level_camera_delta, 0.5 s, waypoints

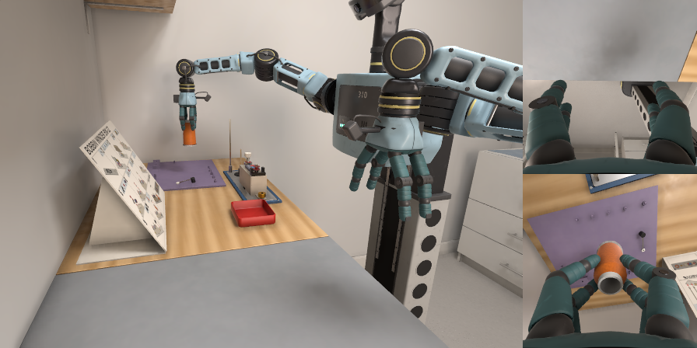R -286 196 1286, 0 100 0, 8 0 -100, 24, tips 19 -20 130, 19 21 130, -19 20 130, -19 -19 130. L 212 187 505, 0 100 0, -30 0 95, 112, tips 19 66 131, 19 -66 131, -19 -66 131, -19 66 131. Base. Camera 406, 1 29 96, 100 -2 0

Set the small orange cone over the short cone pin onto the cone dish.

R639471476500503500486t500515495i500476490m500479491r500521491 L501500500 B500500500
